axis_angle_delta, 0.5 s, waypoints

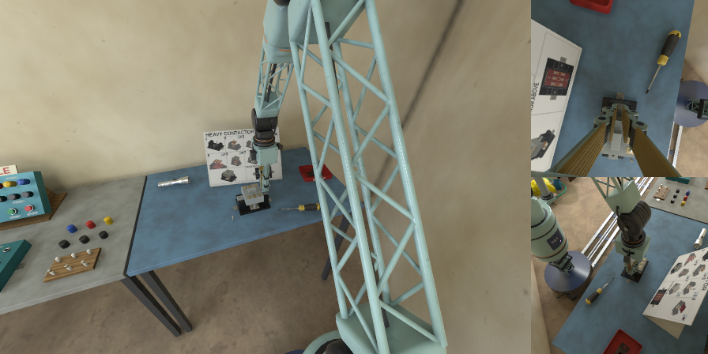R 743 -64 104, 0 0 -100, -100 2 0, 12. Base. Head -20 38. Camera 61 180 725, 74 -27 -61, -34 -94 0

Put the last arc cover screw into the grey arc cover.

position: -1.8 5.5 4.2; gripper: 1.8
